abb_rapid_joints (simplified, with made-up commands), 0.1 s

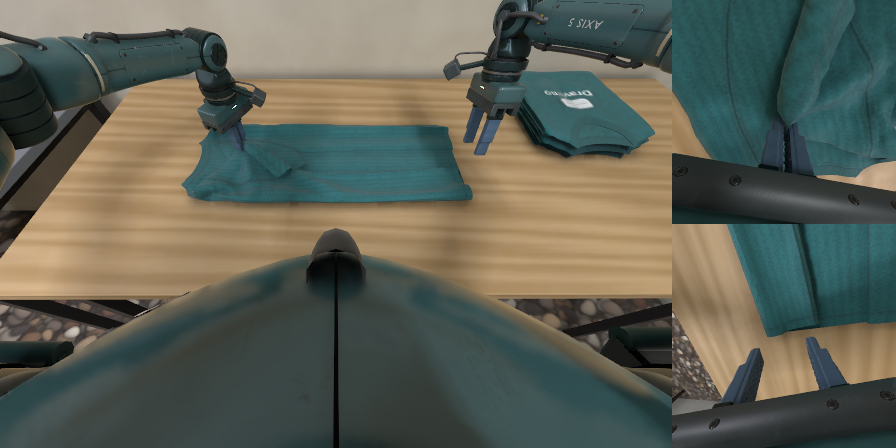R joints 100 34 -116 61 -67 91 -68, 535 -294 915, -27 -1 -96, 96 0 -27, 50. L joints 91 25 -111 53 103 -74 -90, 609 237 850, 0 0 -100, -90 44 0, 4. Torso joints 363. Base. Head 0 57. Camera 99 0 1277, 54 0 -84, 0 -100 0
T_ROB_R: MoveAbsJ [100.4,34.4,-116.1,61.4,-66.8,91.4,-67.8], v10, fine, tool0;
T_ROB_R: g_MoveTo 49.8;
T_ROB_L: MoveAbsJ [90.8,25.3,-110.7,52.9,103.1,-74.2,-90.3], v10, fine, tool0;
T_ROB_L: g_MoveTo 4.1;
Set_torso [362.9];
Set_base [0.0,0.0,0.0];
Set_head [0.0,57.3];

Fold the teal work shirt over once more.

T_ROB_L: MoveAbsJ [89.4,23.5,-110.3,49.4,103.2,-74.0,-91.8], v150, fine, tool0;
T_ROB_L: g_MoveTo 2.1;
Set_head [0.1,57.2];
